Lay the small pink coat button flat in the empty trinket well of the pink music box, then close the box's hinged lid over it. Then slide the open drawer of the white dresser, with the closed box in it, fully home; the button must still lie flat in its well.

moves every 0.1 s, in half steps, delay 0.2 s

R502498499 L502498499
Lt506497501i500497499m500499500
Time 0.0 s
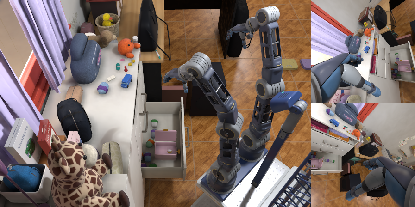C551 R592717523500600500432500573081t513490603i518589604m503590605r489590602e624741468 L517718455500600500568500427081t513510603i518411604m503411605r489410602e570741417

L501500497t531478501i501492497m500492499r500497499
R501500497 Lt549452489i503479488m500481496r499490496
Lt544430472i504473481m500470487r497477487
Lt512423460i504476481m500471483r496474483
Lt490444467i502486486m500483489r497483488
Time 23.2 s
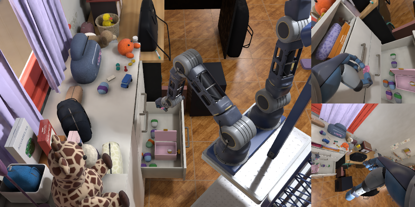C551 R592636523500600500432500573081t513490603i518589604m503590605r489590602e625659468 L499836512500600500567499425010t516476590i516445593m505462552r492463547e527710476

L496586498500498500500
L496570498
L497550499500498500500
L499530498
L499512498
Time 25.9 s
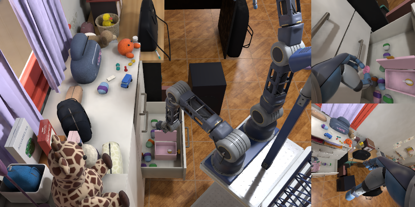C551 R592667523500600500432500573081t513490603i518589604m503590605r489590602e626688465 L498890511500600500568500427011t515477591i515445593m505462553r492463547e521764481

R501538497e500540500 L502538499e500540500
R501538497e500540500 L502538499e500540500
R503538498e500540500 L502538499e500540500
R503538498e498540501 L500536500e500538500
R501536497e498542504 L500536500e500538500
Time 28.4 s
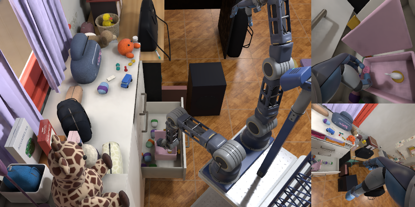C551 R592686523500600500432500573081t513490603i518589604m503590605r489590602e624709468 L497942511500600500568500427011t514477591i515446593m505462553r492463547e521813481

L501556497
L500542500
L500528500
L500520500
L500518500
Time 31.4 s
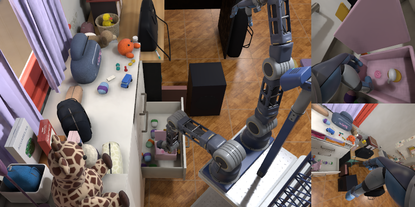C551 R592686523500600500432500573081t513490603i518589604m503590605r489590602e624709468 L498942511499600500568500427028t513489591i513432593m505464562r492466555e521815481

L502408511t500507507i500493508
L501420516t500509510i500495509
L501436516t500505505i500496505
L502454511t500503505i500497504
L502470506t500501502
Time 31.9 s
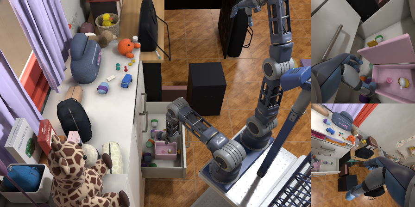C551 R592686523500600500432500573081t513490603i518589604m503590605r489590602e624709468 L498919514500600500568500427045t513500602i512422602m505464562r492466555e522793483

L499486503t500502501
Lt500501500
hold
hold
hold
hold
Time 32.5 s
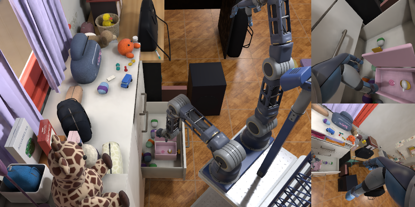C551 R592686523500600500432500573081t513490603i518589604m503590605r489590602e624709468 L498916515500600500568500427047t513502603i512420605m505464562r492466555e523789483

L500500500
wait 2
L501498516
L505498535
L506500551
L506506559
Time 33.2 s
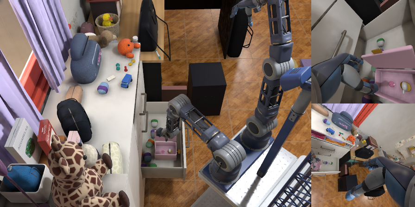C551 R592686523500600500432500573081t513490603i518589604m503590605r489590602e624709468 L498916519500600500568500427047t513502603i512420605m505464562r492466555e525790485

L505520543
L502532518
L500528493
L500516478
L498504462
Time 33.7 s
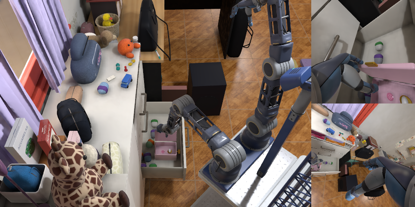C551 R592686523500600500432500573081t513490603i518589604m503590605r489590602e624709468 L499922527500600500568500427048t513502603i512420605m505464562r492466555e529797488

L498496448
L497496436
L496506427
L495520426
L497532429
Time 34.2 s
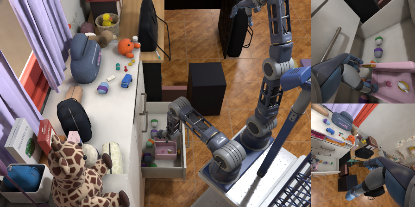C551 R592686523500600500432500573081t513490603i518589604m503590605r489590602e624709468 L498923513499600500568500427048t513502603i513419604m505464562r492466555e522796483

L497542436
L497550446
L498550458
L500546471
L500536483
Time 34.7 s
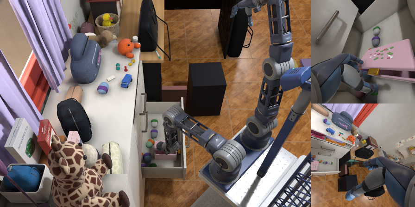C551 R592686523500600500432500573081t513490603i518589604m503590605r489590602e624709468 L498935497500600500568500427048t513502603i513419604m505464562r492466555e515807477

L499524491
L498518494
L499518496
hold
L502502499
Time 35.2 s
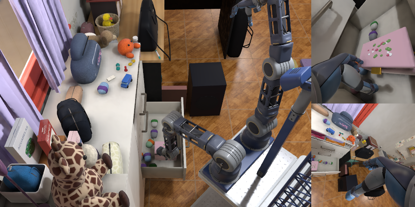C551 R592686523500600500432500573081t513490603i518589604m503590605r489590602e624709468 L498943494500600500568500427048t513502603i512419605m505464562r492466555e514815475

hold
hold
L502484499
L502464499
L500438500
L500418500
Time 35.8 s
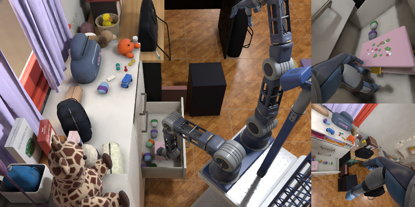C551 R592686523500600500432500573081t513490603i518589604m503590605r489590602e624709468 L498942494499600500568500427048t513502603i512420604m505464562r492466555e514814475

L508404504500498500500
L521402512503496501500
L545418527505492504500
L570442542505488507500
L586468550506486508500
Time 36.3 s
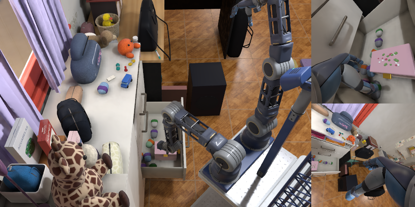C551 R592686523500600500432500573081t513490603i518589604m503590605r489590602e624709468 L501918496499600501570502428048t513502603i512420605m505464562r492466555e517789479

L592486553507484510500
L593494555507484510500
L595496556507484510500
L595496556507484510500
L595496556507484510500
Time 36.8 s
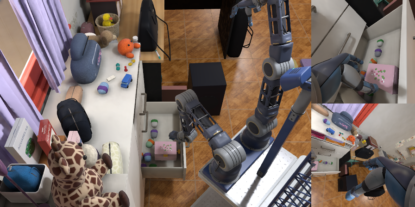C551 R592686523500600500432500573081t513490603i518589604m503590605r489590602e624709468 L522911510491599506578511438048t513502603i512420605m505464562r492466555e535788492

L593496555507484510500e584518527
L591500554507484510500e578524522
L579520548507486510500e567544517
L564544536507490507500
L535574519
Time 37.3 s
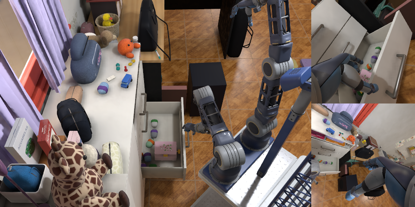C551 R592686523500600500432500573081t513490603i518589604m503590605r489590602e624710469 L547911526481598510585522452048t513502603i512420605m505464562r492466555e559792501

L512592506501498502500
L498584501
L493562500
L483536500
L473516499
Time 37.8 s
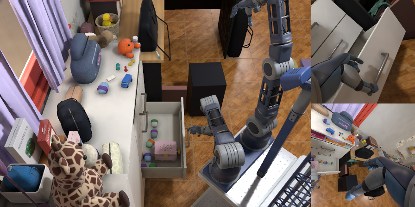C551 R592686523500600500432500573081t513490603i518589604m503590605r489590602e624710469 L555930531476597511586526457048t513502603i512420605m505464562r492466555e569814502

L468504500
L467500501
L462498502
L450496501i500496499
L432498500i499494499
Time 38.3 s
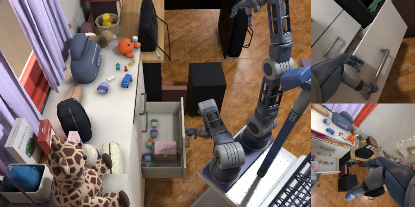C551 R592686523500600500432500573081t513490603i518589604m503590605r489590602e624710469 L547936532477597512586526456046t513502603i513424605m505464562r492466555e565819500

L417498503i499493499
L409498502i499491498
L409496502i499491498
L410496504i499491498
L409496505i498491498
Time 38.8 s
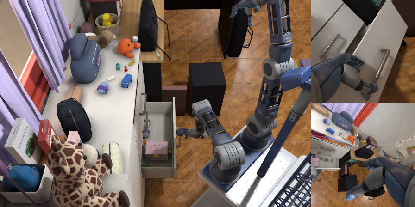C551 R592686523500600500432500573081t513490603i518589604m503590605r489590602e624710469 L528936532477597511586526456046t513502603i513422605m505464562r492466555e553819498

L409496505
L407494503i499491498
L409494502
L409494502i499491498
L410496504
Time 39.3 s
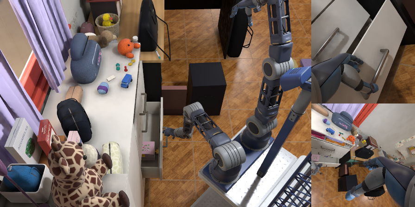C551 R592686523500600500432500573081t513490603i518589604m503590605r489590602e624710469 L504936533477597511586526456047t513502603i513420604m505464562r492466555e542820493

L413494504
L427494504
L443494503
L460496501i500496499
L467496501
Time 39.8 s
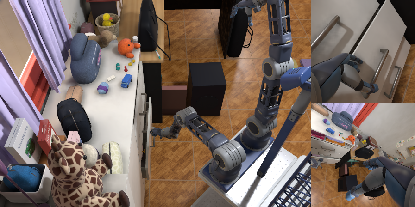C551 R592686523500600500432500573081t513490603i518589604m503590605r489590602e624710469 L484936534477597511586526456049t513502603i512416604m505464562r492466555e533823488

L471496500i500497499
L471496500i500497500
L473498499i499498500
L476498500
L483498500i499496499
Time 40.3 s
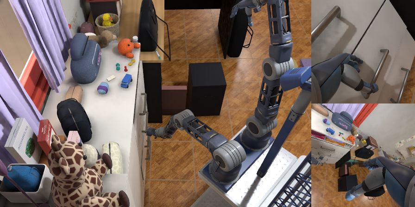C551 R592686523500600500432500573081t513490603i518589604m503590605r489590602e624710469 L476936534477597512586526456049t513502603i513418604m505464562r492466555e531825486

hold
Li499489497
Li498488497
L495498496t500501501i498485498
L504494495i498484498
L517488496t500503501i498482496
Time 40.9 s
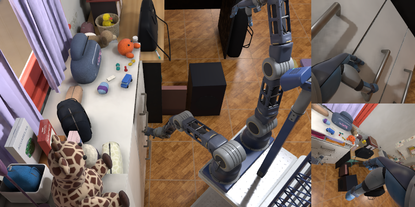C551 R592686523500600500432500573081t513490603i518589604m503590605r489590602e624710469 L473936534476596512586526456045t513502604i514424606m505464562r492466555e530826485

L532480497i498483494
L549474498t500505500i498484493
L565472496i500495498
L573470496t500504499i501501501
L565472496i501505502e520458518
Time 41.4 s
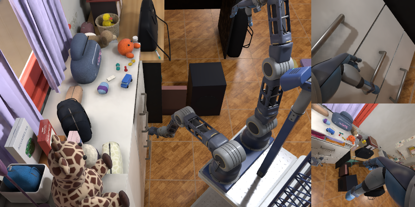C551 R592686523500600500432500573081t513490603i518589604m503590605r489590602e624710469 L484931533476596512586526457060t513508604i511407602m505464562r492466555e533818489

L554478497t500502499i501503501
L539484497
L526488499
L512494499t500501500
L503498498
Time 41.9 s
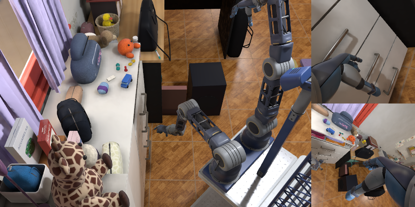C551 R592686523500600500432500573081t513490603i518589604m503590605r489590602e624709468 L496926533476596512586526457060t513510603i513411603m505464562r492466555e537811493

hold
hold
L500498500
hold
hold
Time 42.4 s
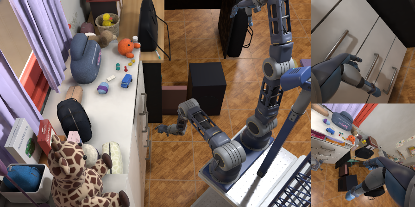C551 R592686523500600500432500573081t513490603i518589604m503590605r489590602e625709468 L497926533476597512586526457061t512511603i513411603m505464562r492466555e538810493

hold
hold
hold
hold
hold
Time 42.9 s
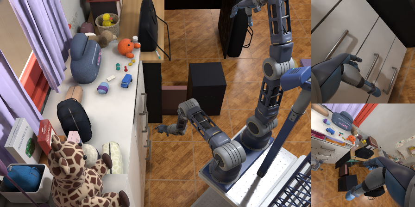C551 R592686523500600500432500573081t513490603i518589604m503590605r489590602e625709468 L497926533477597512586526457061t513511603i513411603m505464562r492466555e538810493

done
